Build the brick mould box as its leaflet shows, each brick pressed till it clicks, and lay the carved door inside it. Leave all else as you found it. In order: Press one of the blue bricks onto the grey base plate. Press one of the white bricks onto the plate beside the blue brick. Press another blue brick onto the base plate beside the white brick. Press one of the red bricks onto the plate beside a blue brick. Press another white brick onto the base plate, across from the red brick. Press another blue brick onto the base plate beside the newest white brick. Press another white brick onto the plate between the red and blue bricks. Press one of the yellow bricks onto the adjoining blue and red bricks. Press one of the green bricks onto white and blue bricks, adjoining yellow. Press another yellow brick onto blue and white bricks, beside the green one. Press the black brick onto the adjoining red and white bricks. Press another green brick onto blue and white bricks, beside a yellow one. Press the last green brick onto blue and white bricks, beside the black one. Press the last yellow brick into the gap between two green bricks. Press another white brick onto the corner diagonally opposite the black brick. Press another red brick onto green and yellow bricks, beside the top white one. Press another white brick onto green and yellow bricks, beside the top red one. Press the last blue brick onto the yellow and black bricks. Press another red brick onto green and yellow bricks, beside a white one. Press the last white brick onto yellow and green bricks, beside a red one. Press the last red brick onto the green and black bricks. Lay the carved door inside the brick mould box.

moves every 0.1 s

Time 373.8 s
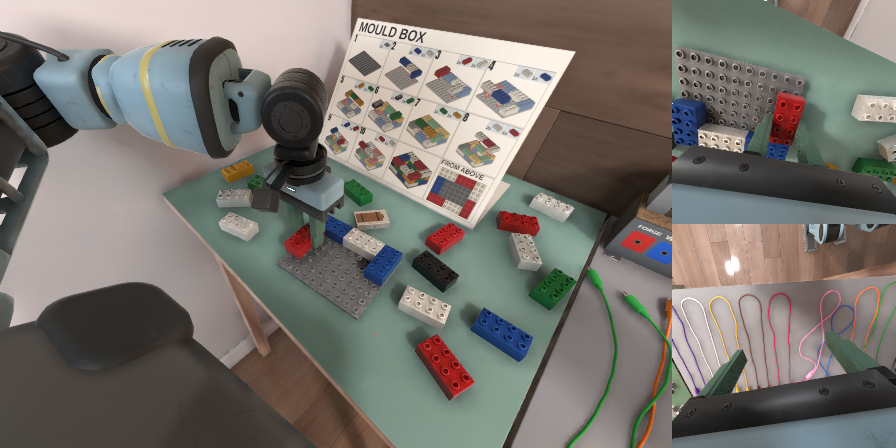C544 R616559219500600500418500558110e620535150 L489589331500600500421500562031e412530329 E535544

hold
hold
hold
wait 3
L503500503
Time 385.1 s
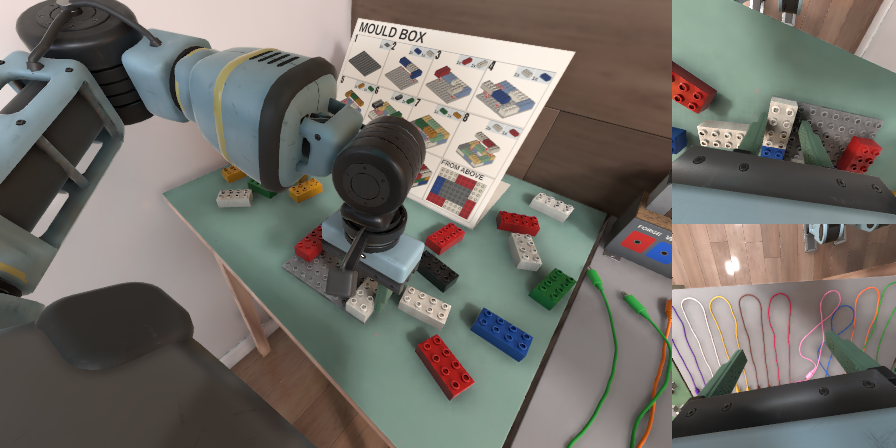C544 R616559219500600500418500558110e620535150 L511591305501600500422500562045e440523333 E535544

hold
L500495500
L500485500
L504478499500504500500
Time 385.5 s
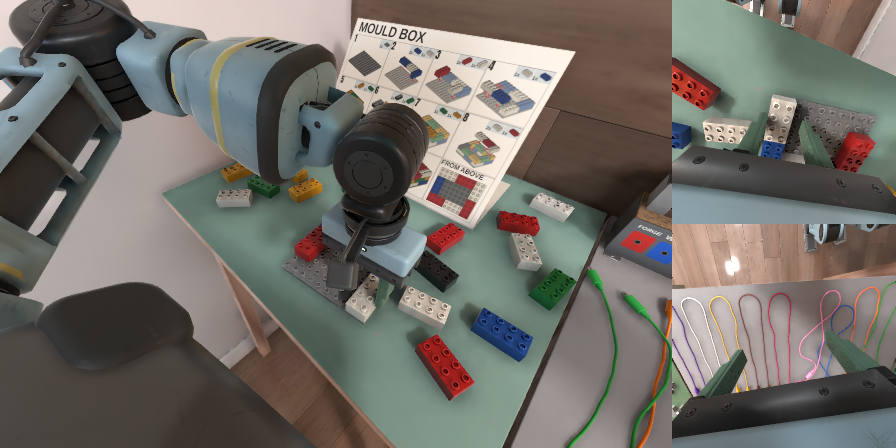C544 R616559219500600500418500558110e620535150 L511587305500600500422500563045e439522332 E535544

L512477496500512500500
L521481494500521500500
L530487491500529500500
L535494490500534500500e537497495
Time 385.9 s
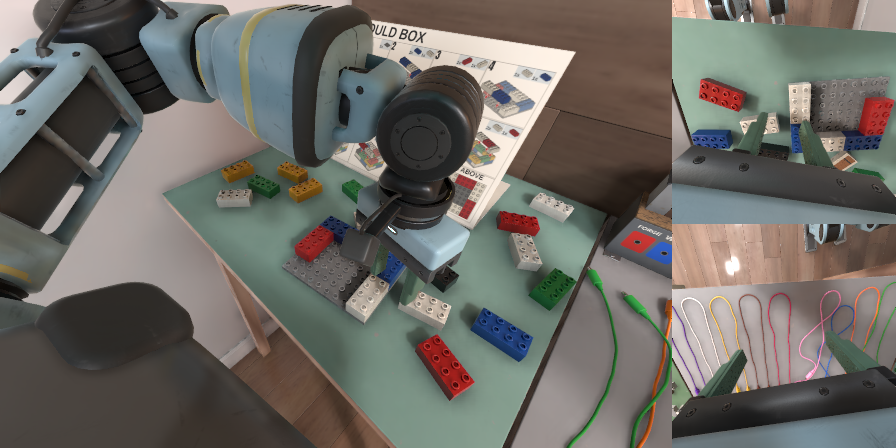C544 R616559219500600500418500558110e620535150 L521580302500600500448500586045e447520331 E535544

L537498489500536500500
L537499489500536500500
L536500490500536500500
L536501490500536500500
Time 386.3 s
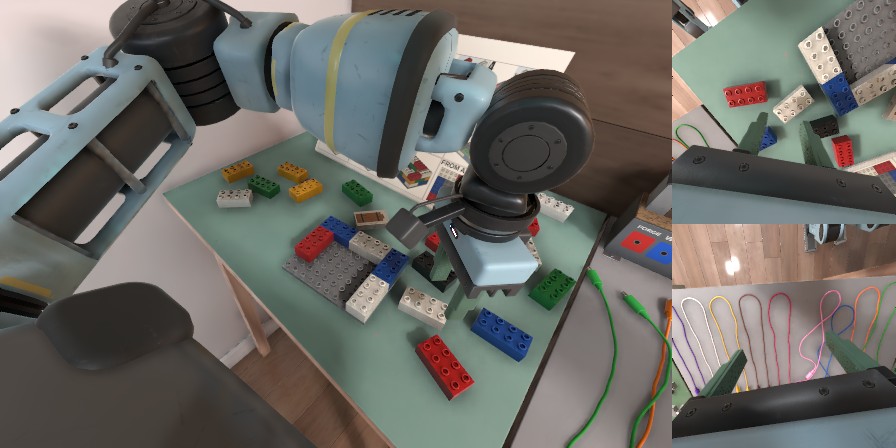C544 R616560219500600500418500558110e620535150 L537580297500600500500500600045e464521328 E535544

L536502489500536500500e535505488
L536504489500536499500
L533508490500536499500
L527511493500532500500
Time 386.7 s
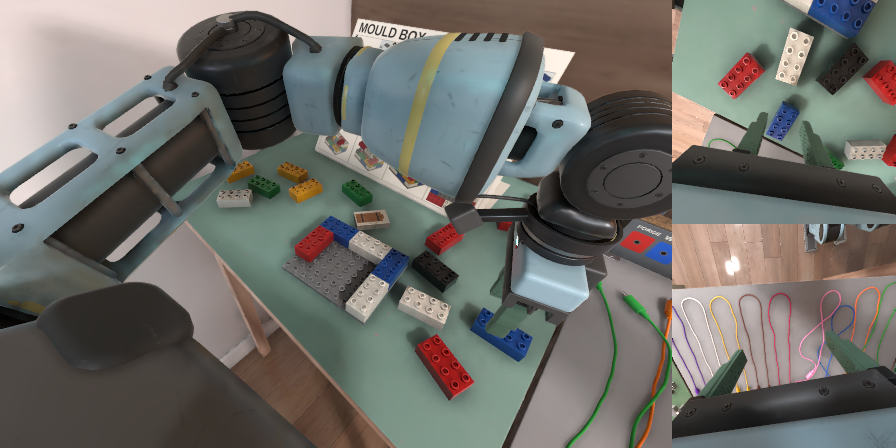C544 R616560219500600500418500558110e620535150 L552582292500600500551500586045e479525323 E535544

L517514495500525500500
L508512497500516499500
L503506500
hold
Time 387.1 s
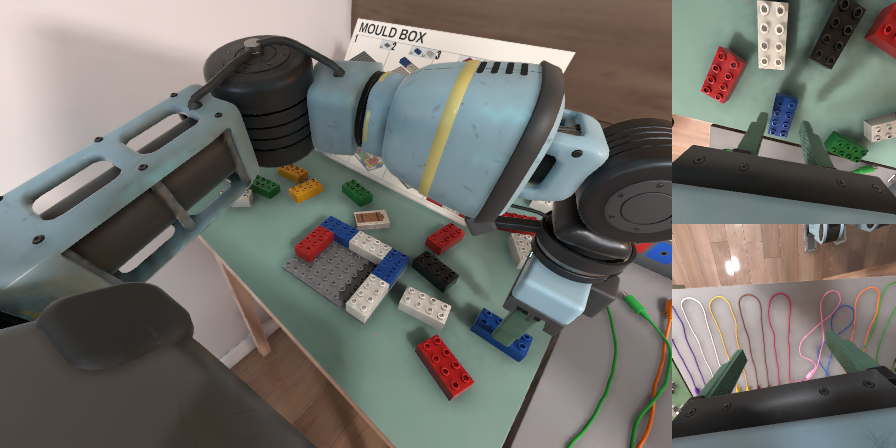C544 R616560219500600500418500558110e620535150 L555586291500600500567500574045e484529321 E535544

L500500500500500500500
hold
hold
L499505498500501500500
L499509497e500501500
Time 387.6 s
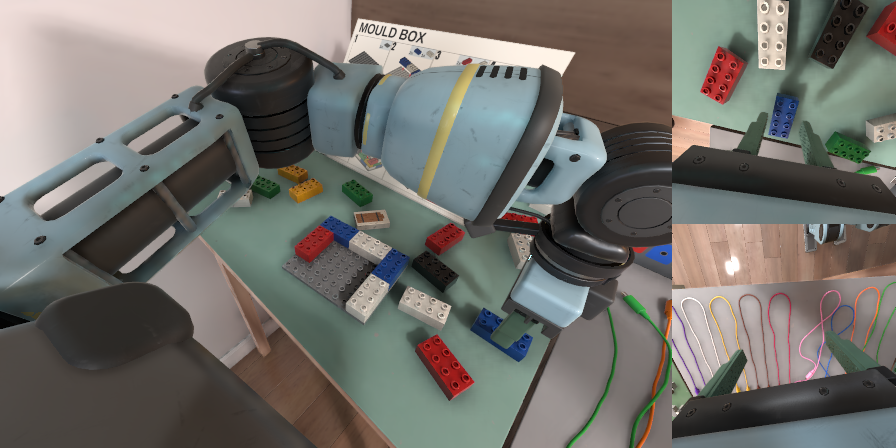C544 R616560219500600500418500558110e620535150 L555587291500600500568500574045e484530321 E535544

Re499497500 L499512498
L500512499
L500511500
L500509500
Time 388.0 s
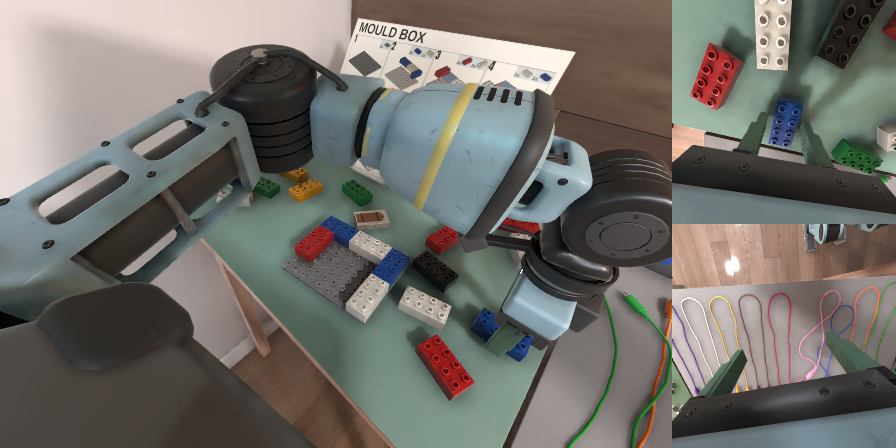C544 R616560219500600500418500558110e620534149 L555592291500600500568500574045e484531321 E535544

L500505501
hold
L500500500
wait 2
L500500500500500500460
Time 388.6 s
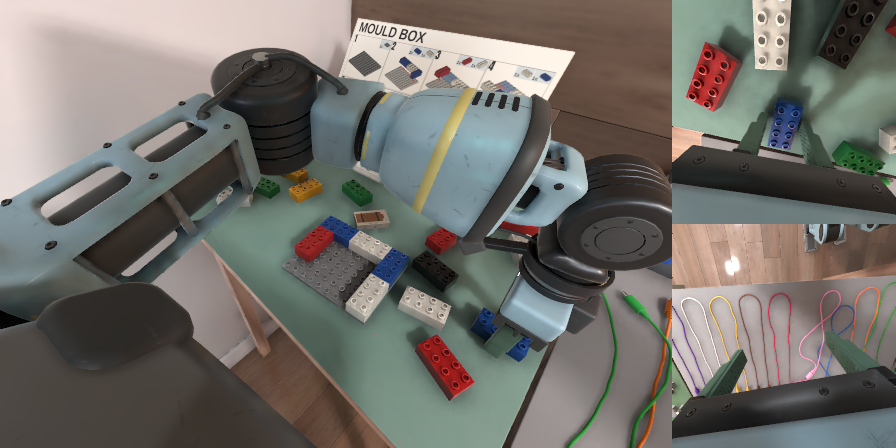C544 R616560219500600500418500558110e620534149 L555593291500600500567500574045e484532321 E535544

L500500500500501500460
L500500500500501500462
L500500500500500500500
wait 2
L500486500
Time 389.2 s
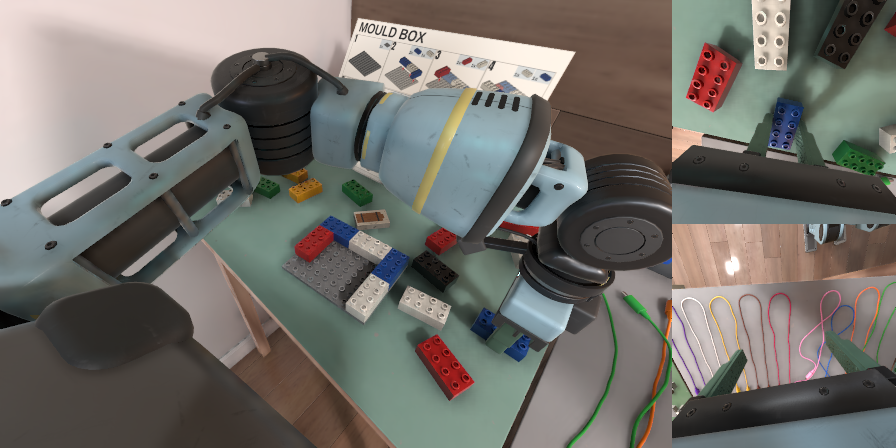C544 R616560219500600500418500558110e620534149 L555593291500600500568500573031e484532321 E535544

L499473500
L494471502
L485478505500499500500
L472484510500498500500e473488512
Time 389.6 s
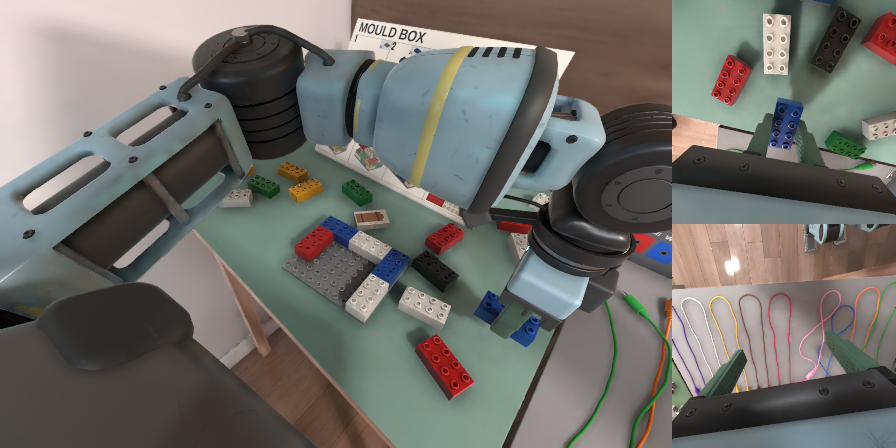C544 R616560219500600500418500558110e620534149 L552582292500600500568500574031e480527322 E535544

L461490514e462489516
L454495515500499501500
L451498516500498501500
L451499516
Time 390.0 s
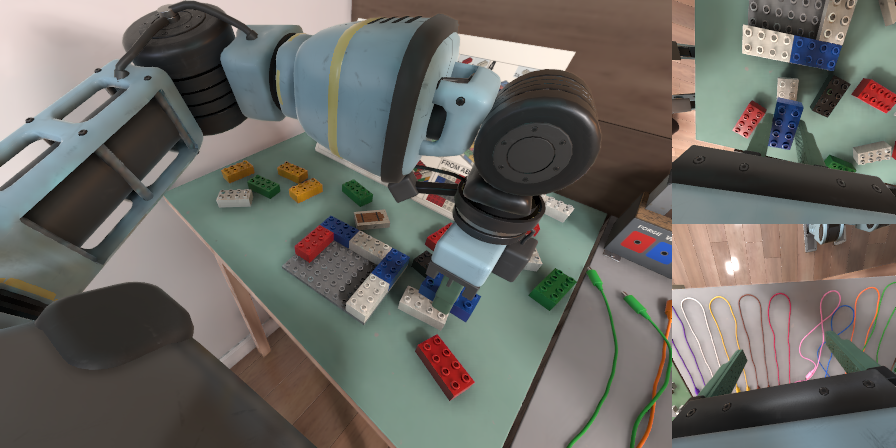C544 R616560219500600500418500558110e620534149 L533579298500600501566499575031e462524329 E535544

L451500517499498500500
L451500516e448501507
L452501516500498501500
L454502515
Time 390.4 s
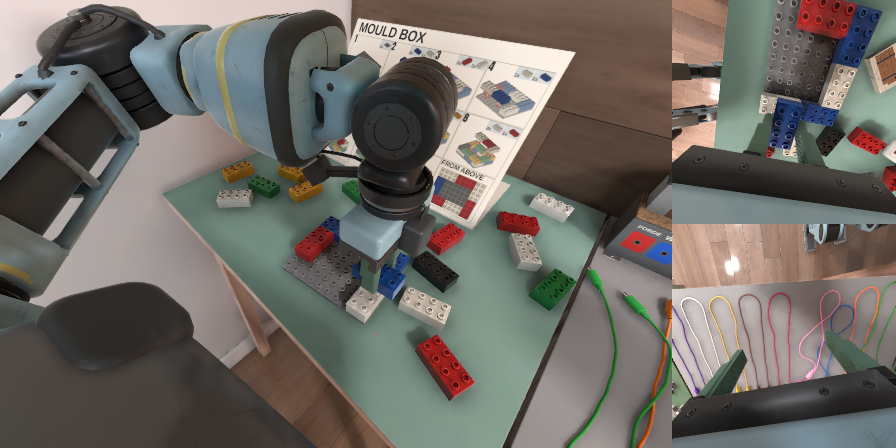C544 R616560219500600500418500558110e620534149 L512579305501600500564499577031e440526333 E535544

L459506514500499501500
L468511511500499501500
L478515507
L489516503500499500500
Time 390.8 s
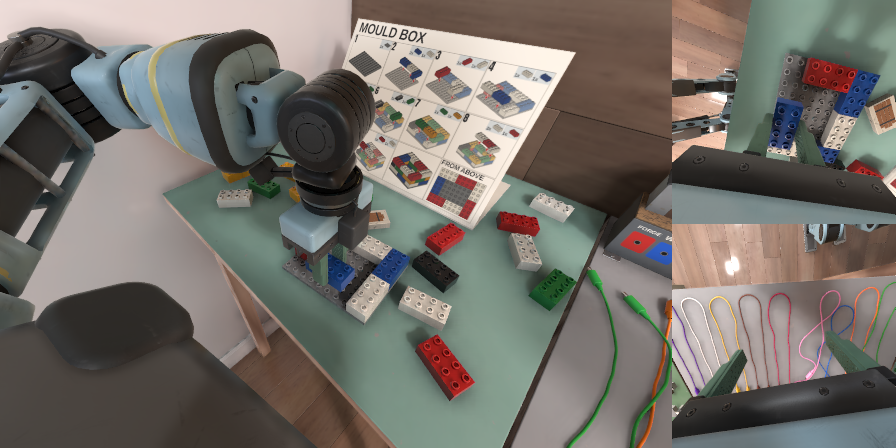C544 R616560219500600500418500558110e620534149 L498584310500600500563500578031e424530333 E535544

L497516501
L500512500
L500507500
L500503500
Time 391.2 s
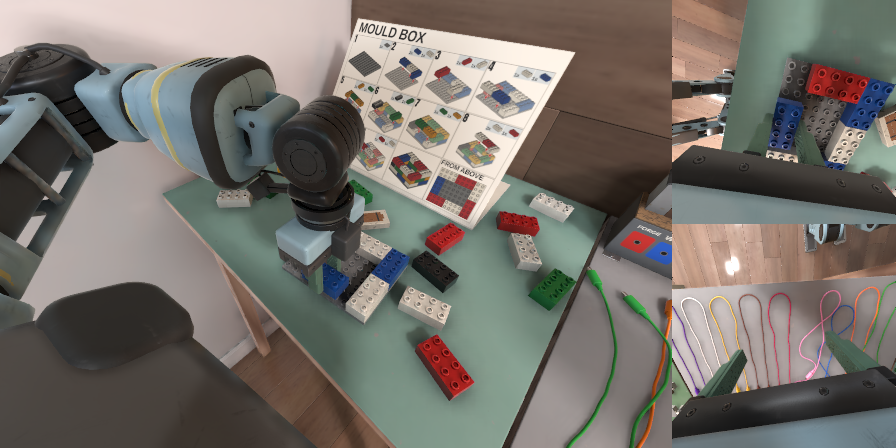C544 R616560219500600500418500558110e620534149 L497589311500600500562500579031e423533333 E535544

L500501500
hold
hold
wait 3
L500488500e500490498
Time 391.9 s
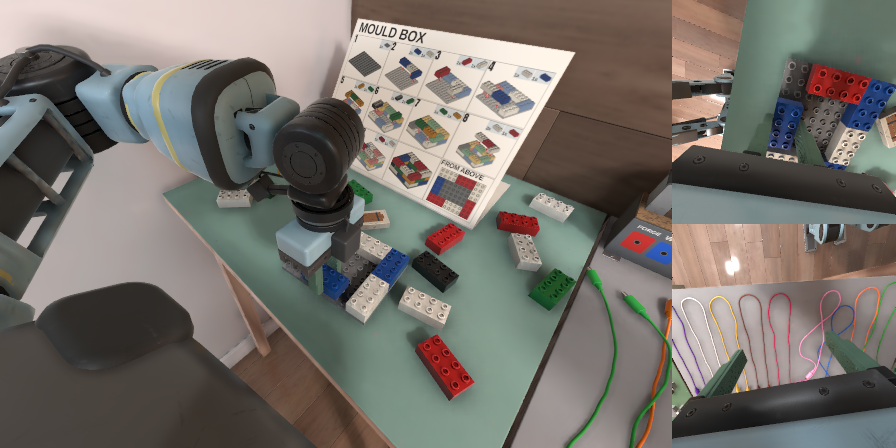C544 R616560219500600500418500558110e620534149 L497589310500600500562500579031e423533333 E535544

L501478500
L506483496
L510494493
L508500495
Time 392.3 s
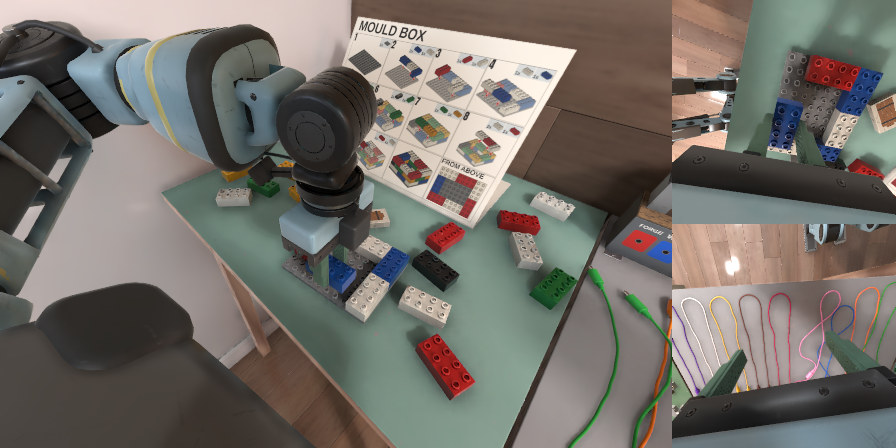C544 R616559219500600500418500558110e620534149 L499582309500600500562500578031e425528333 E535544

hold
hold
L499500500
hold
hold
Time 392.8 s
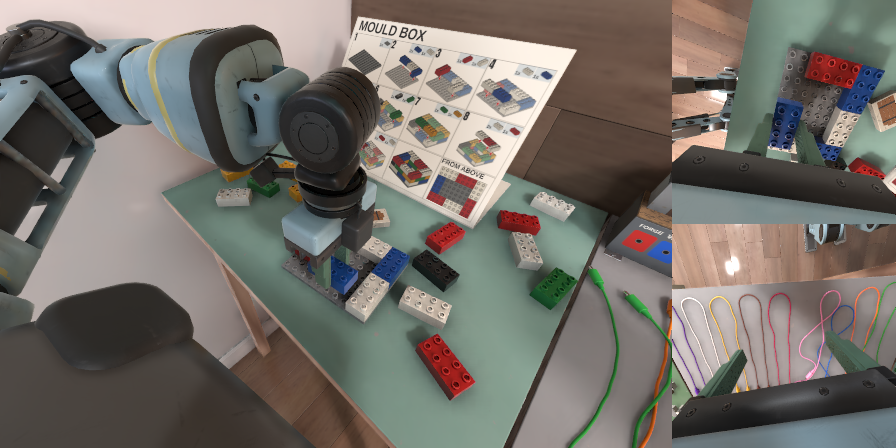C544 R616559219500600500418500558110e620534149 L500582308500600500562500578031e426528333 E535544

L500504500
L499508499
L500512499
L500513500
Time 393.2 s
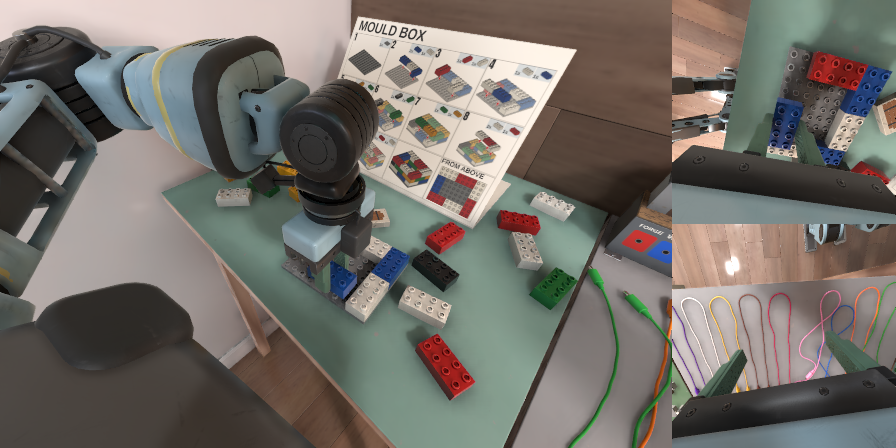C544 R616559219500600500418500558110e620534149 L499585308500600500562500579031e426530333 E535544

L501511500
L501508500
hold
L500501499
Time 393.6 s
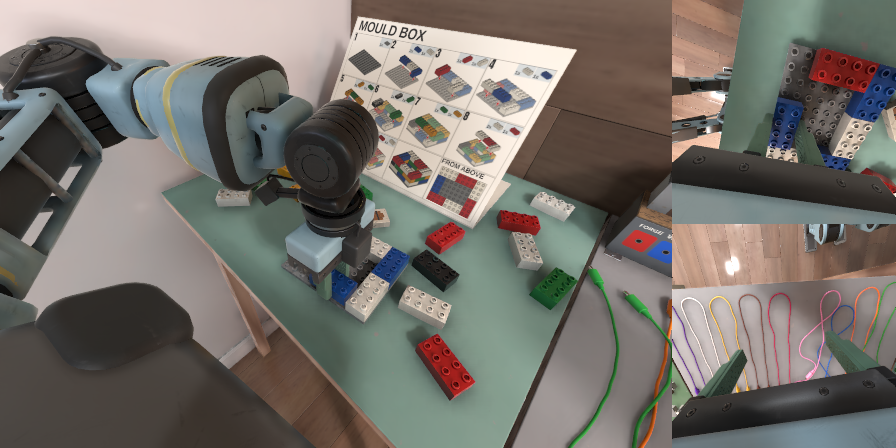C544 R616559219500600500418500558110e620534149 L500589308500600500562500579031e427532333 E535544

hold
hold
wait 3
L501500500
L502501500
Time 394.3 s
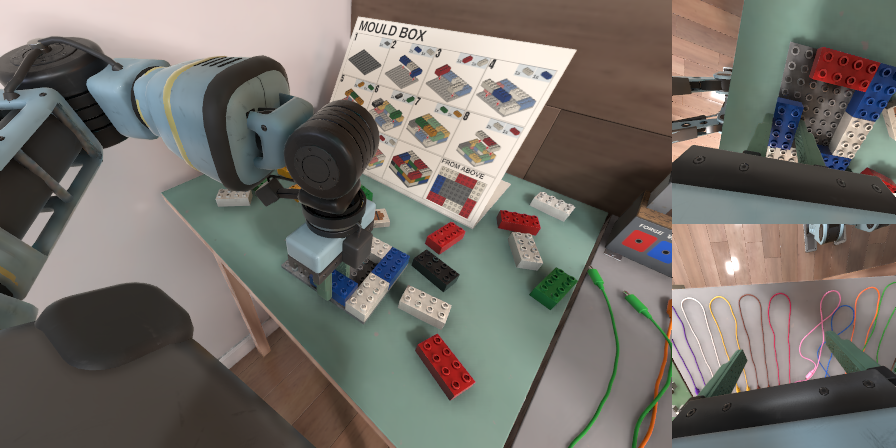C544 R616559219500600500418500558110e620534149 L500589308500600500562500579031e427532333 E535544

L501503500
L500506500
L500511500
L500516500
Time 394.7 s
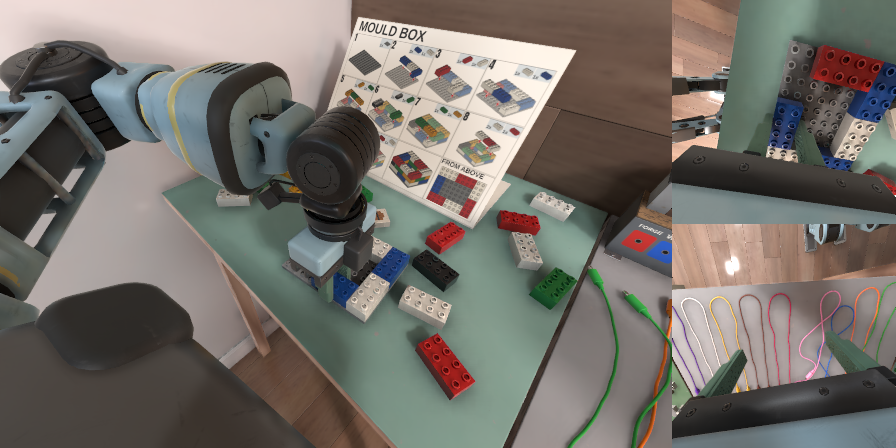C544 R616559219500600500418500558110e620534150 L500591308500600501562499579031e428533334 E535544

L500516500
hold
hold
L500508500
L500502500
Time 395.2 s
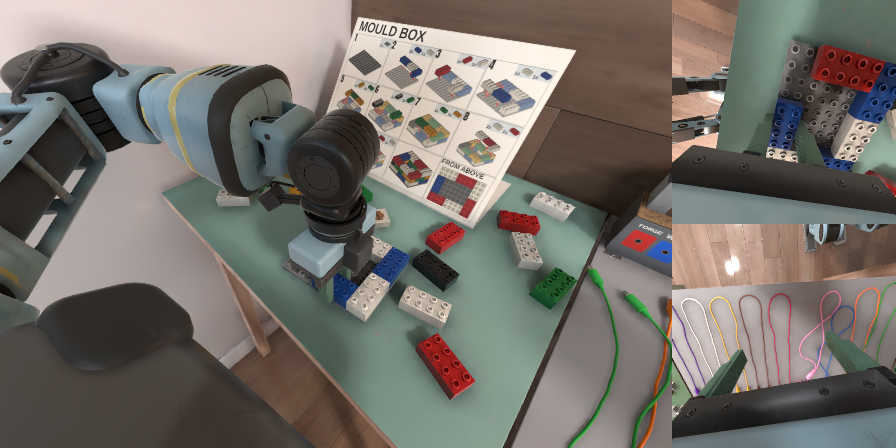C544 R616559219500600500418500558110e620534149 L500591308500600501562499579031e427533334 E535544

L500501500
hold
hold
L500501500499500500514
hold
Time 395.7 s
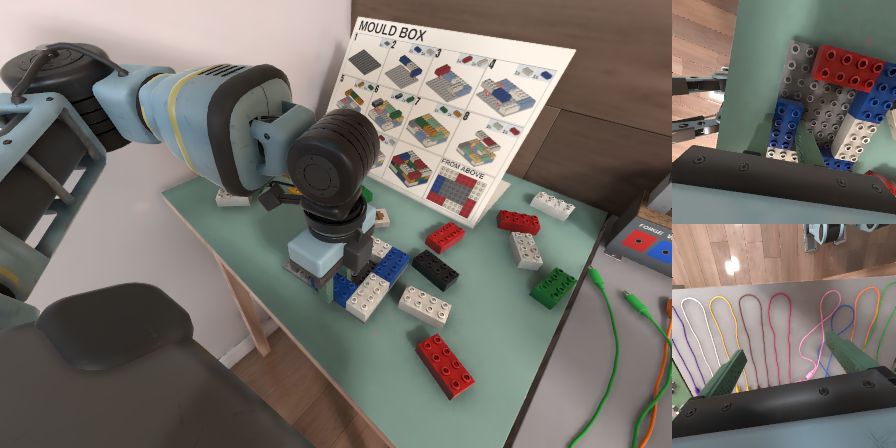C544 R616559219500600500418500558110e620534149 L500591308500600501562499579033e427533334 E535544

hold
hold
L500499500e501494499
L500490500e502491498
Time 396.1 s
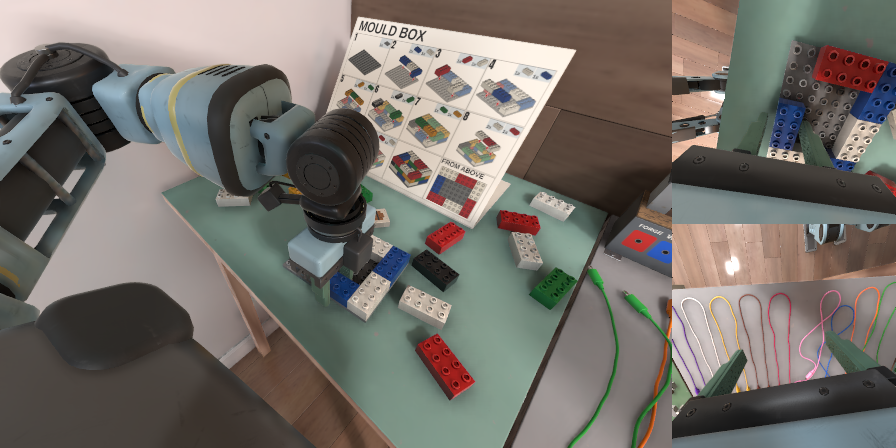C544 R616559219500600500418500558110e620534149 L500591308500600500562500579045e427533334 E535544

L499480501
L495476506500497500500
L489477514500494500500
L479484524500491501500
